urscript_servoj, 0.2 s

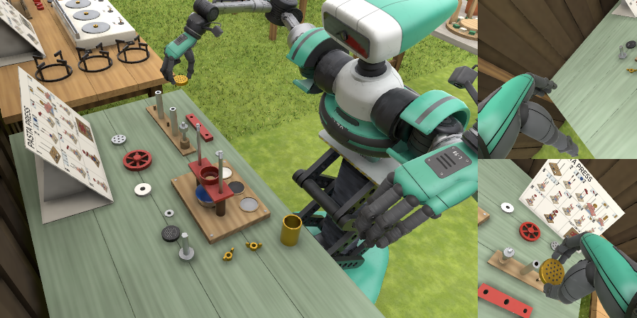R joints 82 112 -53 121 97 -62 13, 433 -439 984, 2 0 -100, 100 3 2, 43, tips 15 17 125, 24 75 125, 6 75 125, -10 42 56, -22 42 51. L joints 104 66 -29 90 86 -115 4, 459 398 1185, 0 0 -100, -95 30 0, 96, tips 15 12 123, 21 -106 124, 4 -106 125, -13 -107 122, -28 -104 102. Torso joints 157. Base. Camera 836 561 1592, -40 -63 -67, -86 51 3
servoj([1.4278, 1.9509, -0.9224, 2.1108, 1.6985, -1.0891, 0.2212]) # right
rq_move(141) # right
set_thumb([0.015, 0.017, 0.125]) # right
set_index([0.024, 0.075, 0.125]) # right
set_middle([0.006, 0.075, 0.125]) # right
set_ring([-0.010, 0.042, 0.056]) # right
set_little([-0.022, 0.042, 0.051]) # right
servoj([1.8200, 1.1496, -0.4981, 1.5735, 1.5002, -2.0056, 0.0670]) # left
rq_move(0) # left
set_thumb([0.015, 0.012, 0.123]) # left
set_index([0.021, -0.106, 0.124]) # left
set_middle([0.004, -0.106, 0.125]) # left
set_ring([-0.013, -0.107, 0.122]) # left
set_little([-0.028, -0.104, 0.102]) # left
set_torso([0.157])
set_base([0.000, 0.000, 0.0000])

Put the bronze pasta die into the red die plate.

servoj([1.4304, 1.7803, -0.7871, 2.0947, 1.6710, -1.2368, 0.2731]) # right
rq_move(181) # right
set_thumb([0.016, 0.032, 0.122]) # right
set_index([0.023, 0.067, 0.124]) # right
set_middle([0.006, 0.068, 0.123]) # right
set_ring([-0.011, 0.042, 0.056]) # right
servoj([1.8219, 1.1490, -0.4979, 1.5717, 1.5000, -2.0068, 0.0664]) # left
set_base([0.000, 0.000, -0.0001])
